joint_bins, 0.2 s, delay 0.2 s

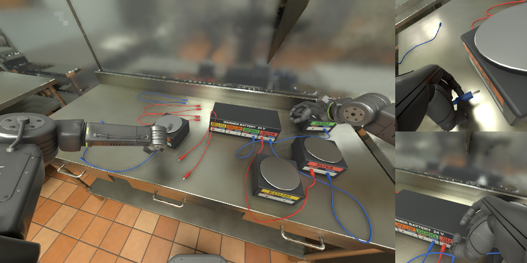R joints 92 81 -92 104 81 -41 58, 561 -357 209, 21 51 -84, 94 -34 3, 8, tips 15 24 90, 15 54 92, 6 36 62, -8 34 55, -18 33 50. L joints 90 35 -117 100 52 -78 150, 553 183 25, 20 -22 -96, -40 -91 12, 0, tips 11 -29 90, 16 -46 92, 6 -37 53, -8 -36 47, -18 -36 42. Torso joints 791. Base. Head 0 45. Camera 136 -2 564, 71 0 -71, 0 -100 0

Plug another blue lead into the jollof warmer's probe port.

128 128 128 128 128 128 128 28 128 128 128 128 128 128 128 128 128 128 128 128 128 128 128 128 128 128 128 128 128 128 0 127 129 129 127 127 129 128 128 128 128 128 128 128 128 128 128 128 128 128 128 128
